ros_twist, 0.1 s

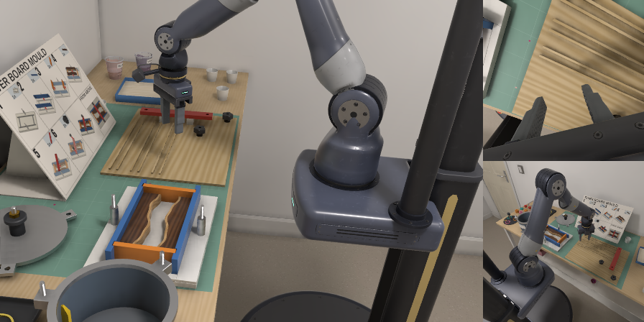R 490 -124 925, 0 0 -100, 66 -75 0, 54. Base. Camera 277 1021 1501, 2 -86 -50, -99 -7 8

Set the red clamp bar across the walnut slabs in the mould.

twist: {linear: {x: -0.010, y: -0.272, z: -0.001}, angular: {x: -0.03, y: 0.00, z: -0.75}}
gripper: {position: 0.054}
cmd_vel: {linear: {x: 0.000, y: 0.000}, angular: {z: 0.00}}
